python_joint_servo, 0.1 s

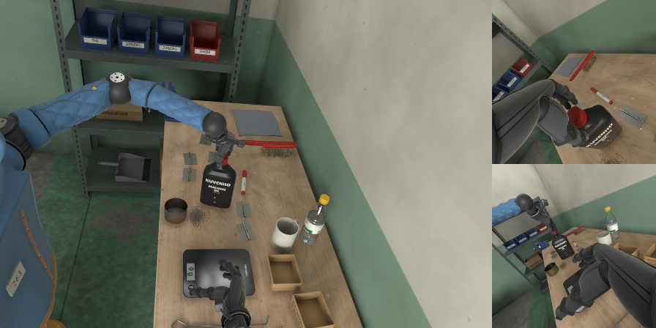R joints 61 15 -38 57 104 -78 0, 557 -24 194, -61 63 -47, 72 70 0, 90, tips 17 -7 124, 28 100 125, 6 100 125, -17 100 121. L joints 109 43 -111 74 67 -88 98, 625 421 226, 0 -1 -100, -40 -92 1, 57, tips 17 -9 124, 27 -82 125, 6 -83 125, -16 -83 121. Torso joints 422. Camera 441 -541 1028, 21 74 -64, 98 -13 17
right.servo_j([1.057, 0.261, -0.664, 0.993, 1.821, -1.367, -0.009])
right.gripper.move(0.090)
right.move_thumb(0.017, -0.007, 0.124)
right.move_index(0.028, 0.100, 0.125)
right.move_middle(0.006, 0.100, 0.125)
right.move_ring(-0.017, 0.100, 0.121)
left.servo_j([1.909, 0.746, -1.938, 1.297, 1.177, -1.533, 1.707])
left.gripper.move(0.057)
left.move_thumb(0.017, -0.009, 0.124)
left.move_index(0.027, -0.082, 0.125)
left.move_middle(0.006, -0.083, 0.125)
left.move_ring(-0.016, -0.083, 0.121)
torso.move(0.422)

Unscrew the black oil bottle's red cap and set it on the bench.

right.gripper.move(0.091)
right.move_index(0.029, 0.100, 0.125)
right.move_ring(-0.018, 0.100, 0.121)
left.servo_j([1.904, 0.744, -1.937, 1.295, 1.175, -1.529, 1.709])
left.gripper.move(0.056)
left.move_thumb(0.017, -0.009, 0.123)
left.move_index(0.027, -0.080, 0.125)
left.move_middle(0.006, -0.082, 0.125)
